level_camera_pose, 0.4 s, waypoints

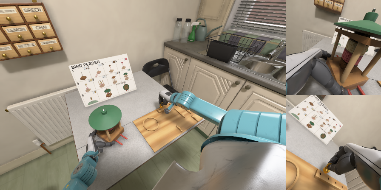R 116 512 523, -12 95 28, -38 -31 87, 0, tips 15 40 124, 21 49 125, 4 51 125. L -208 592 339, 46 54 71, 84 1 -55, 96, tips 15 14 121, 22 -109 122, 4 -107 125. Base. Head -45 41. Camera 1368, 0 65 76, 100 0 0
R529628381488595528462469587000t500500500i500500500m500500500 L448648335546554571584501445096t500500500i500500500m500500500 B500500500 E500500

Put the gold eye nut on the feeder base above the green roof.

R510613375486596525449471581001t501512496i499494498m500496498 L448648335546554570584500445092t500495501i499509503m501509502
